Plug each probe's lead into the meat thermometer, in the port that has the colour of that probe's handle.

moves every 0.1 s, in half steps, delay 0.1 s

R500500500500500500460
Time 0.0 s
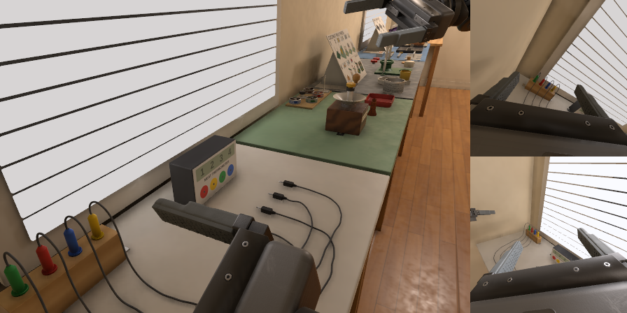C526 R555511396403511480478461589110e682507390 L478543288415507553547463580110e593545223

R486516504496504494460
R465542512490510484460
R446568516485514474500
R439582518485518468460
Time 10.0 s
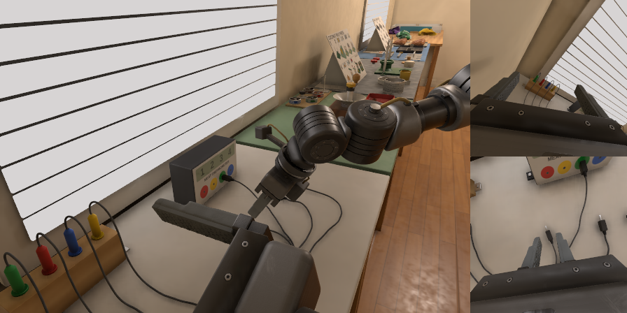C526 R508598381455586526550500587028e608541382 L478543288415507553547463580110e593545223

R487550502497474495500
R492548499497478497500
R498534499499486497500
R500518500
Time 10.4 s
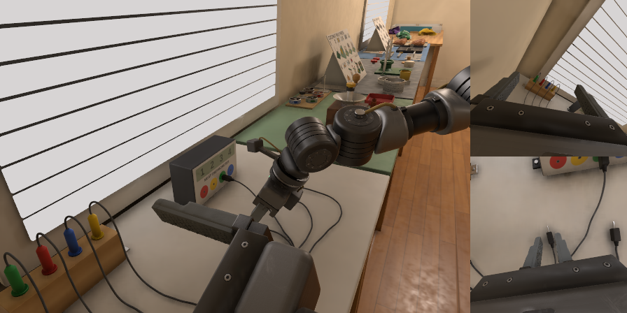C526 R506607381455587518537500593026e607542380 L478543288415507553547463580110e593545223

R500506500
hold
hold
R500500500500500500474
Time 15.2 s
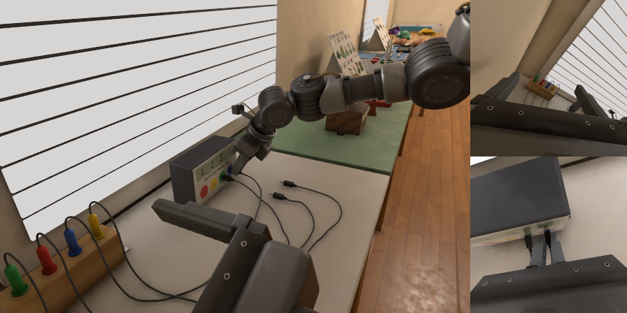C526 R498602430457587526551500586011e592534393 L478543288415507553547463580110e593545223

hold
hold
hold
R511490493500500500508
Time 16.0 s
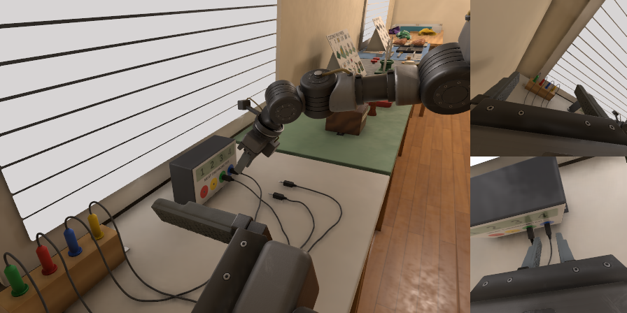C526 R505597425457587526551500586030e603538390 L478543288415507553547463580110e593545223

R578500435e593520471
R573508437501500503500e588510476
R565510443e578506481
R548508457
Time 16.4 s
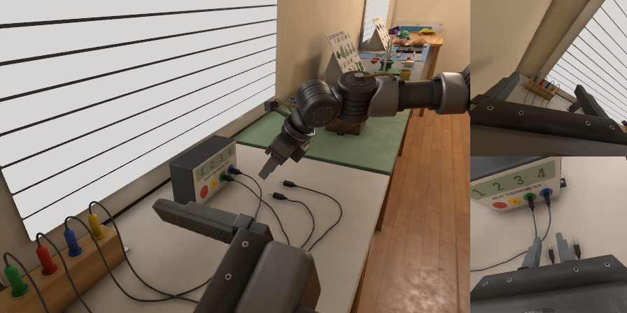C526 R521597411456586526551500586030e621540385 L478543288415507553547463580110e593545223

R527506475
R512504489
hold
hold
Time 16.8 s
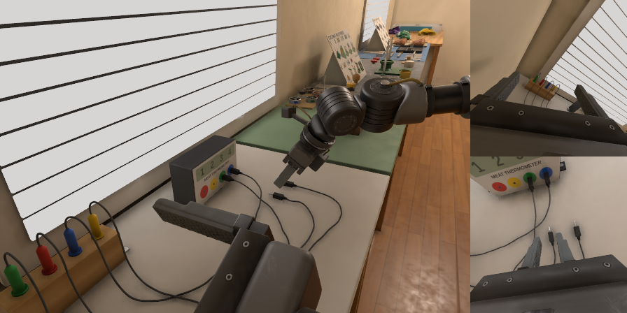C526 R525597408456586526551500586030e625540384 L478543288415507553547463580110e593545223

hold
R495518503499500497496
R492540504497498495500
R492550504497498495500
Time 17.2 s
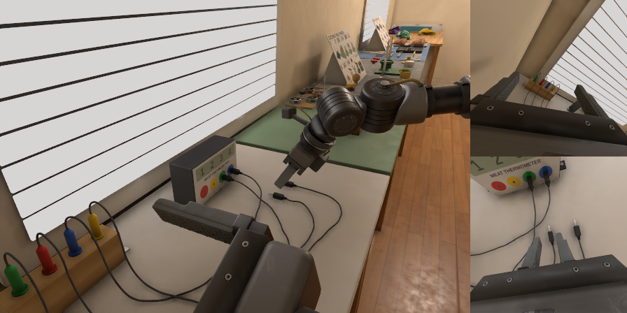C526 R524601408457587525551500586026e623540385 L478543288415507553547463580110e593545223

R497546503
R499530502499500497500
R502518501
hold
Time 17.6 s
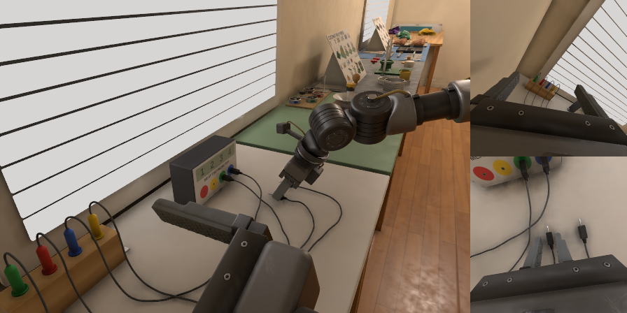C526 R523607409458588524550500587026e621540385 L478543288415507553547463580110e593545223

hold
hold
R500500500500500500474
hold
hold
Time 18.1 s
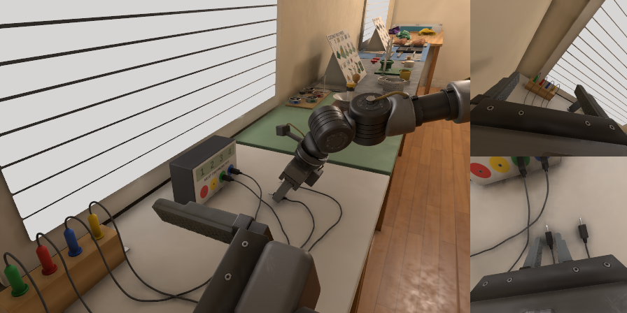C526 R524608409459588524550500587018e621540385 L478543288415507553547463580110e593545223

hold
hold
hold
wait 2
R487470500e496502494
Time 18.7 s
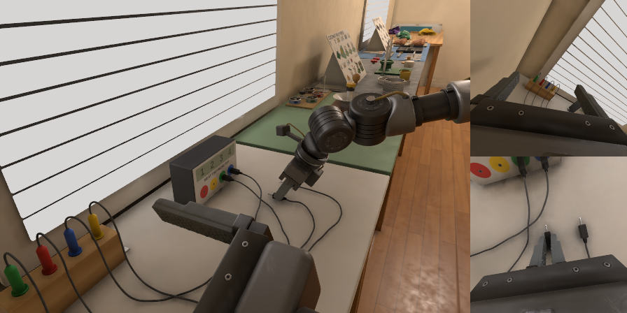C526 R524608409459588524550500587011e621540385 L478543288415507553547463580110e593545223

R473440500e483504493
R447426495501500503500e460502493
R425438493e435500498
R404470492e413494503
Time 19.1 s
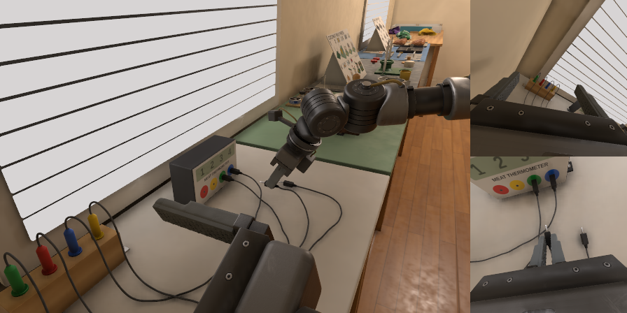C526 R512595408457587525550500587011e614541384 L478543288415507553547463580110e593545223

R397506494500502500500e401490506
R406530505e406484505
R424538513e419482503
R450528518501500503500
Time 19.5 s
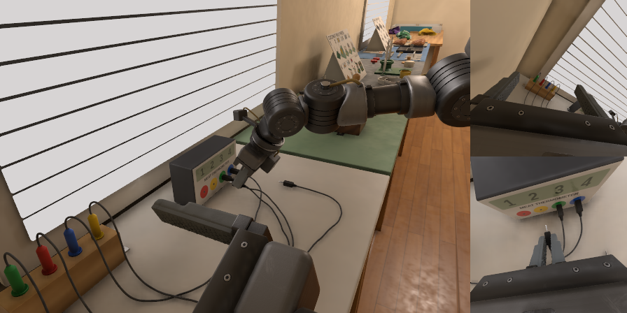C526 R496600409458587525551500586011e595538385 L478543288415507552547463580110e593545223

R470516514
R487504508
R492502504
hold
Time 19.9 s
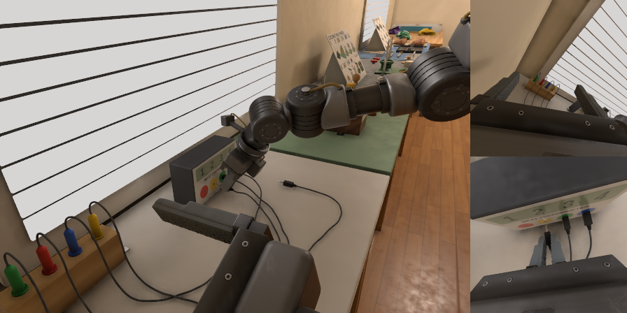C526 R491602411457587525551500586011e590536386 L478543288415507553547463580110e593545223

hold
hold
R497500501
R495500503
R492500506
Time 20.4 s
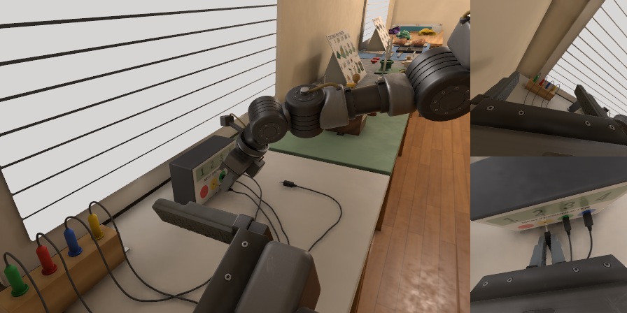C526 R491602411457587525551500586011e589536386 L478543288415507553547463580110e593545223

R489500507
R484500510
R480498510
R472500516
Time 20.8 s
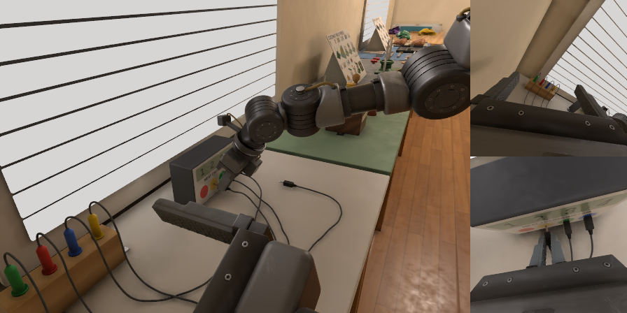C526 R489602412457587525551500586011e586535386 L479543288415507553547463580110e593545223

R471500518
R476500515
R479500514
R492500506
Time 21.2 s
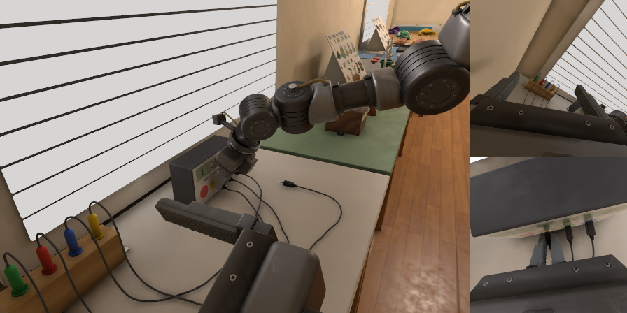C526 R487602413459588525551500586011e583534387 L479543288415507553547463580110e593545223

R502500501
R504500499
hold
hold
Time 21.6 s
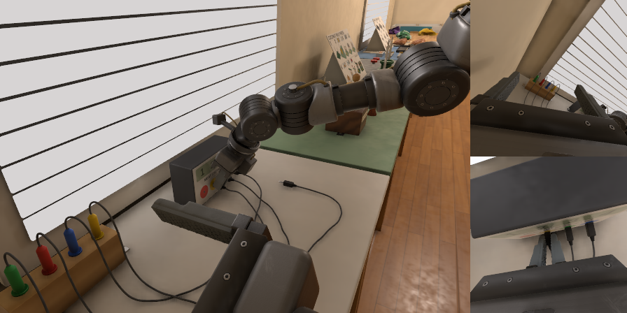C526 R487602413458587525551500586011e584534387 L478543288415507552547463580110e593545223

R503500499502500501511
hold
hold
R500498500499500502500
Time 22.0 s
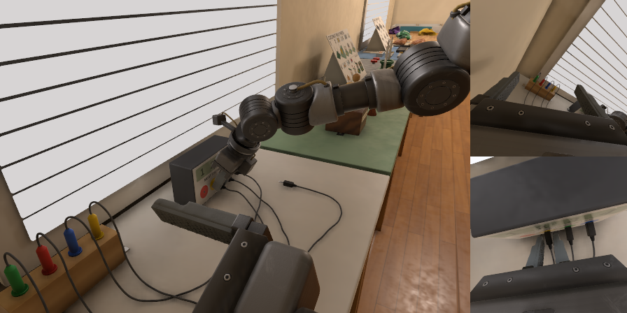C526 R488602413458587526551499586022e585534387 L478543288415507553547463580110e593545223

R504494499
R523478499e532512498
R548462501500500500508e559520498
R576462506e584522502
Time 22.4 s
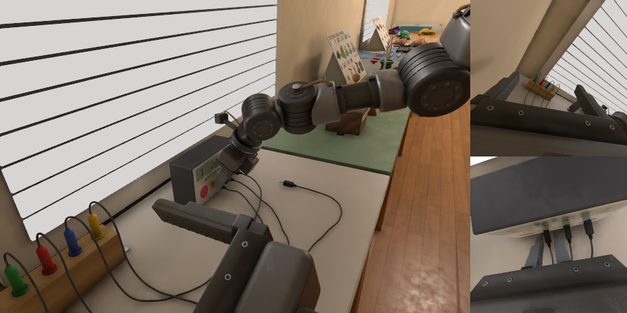C526 R490599413457587525551500586022e591536386 L478543288415507553547463580110e593545223

R594474514e596518503
R604492523502500501500e600514503
R603502525
R605508527
